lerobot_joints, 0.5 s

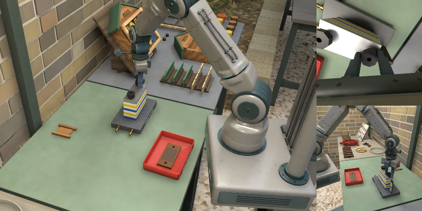R joints 19 38 -29 105 26 44 104, 441 -329 147, 0 0 -100, 24 -97 0, 33. Torso joints 570. Base. Camera 339 897 944, 1 -80 -60, -100 -5 5
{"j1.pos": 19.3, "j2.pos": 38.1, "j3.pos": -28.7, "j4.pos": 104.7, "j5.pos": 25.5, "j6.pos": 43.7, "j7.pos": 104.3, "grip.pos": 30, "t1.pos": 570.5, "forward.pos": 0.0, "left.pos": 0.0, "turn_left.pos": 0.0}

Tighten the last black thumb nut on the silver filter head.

{"j1.pos": 13.5, "j2.pos": 40.9, "j3.pos": -36.9, "j4.pos": 104.3, "j5.pos": 32.7, "j6.pos": 46.5, "j7.pos": 131.9, "grip.pos": 0, "t1.pos": 570.5, "forward.pos": 0.1, "left.pos": 0.0, "turn_left.pos": 0.0}
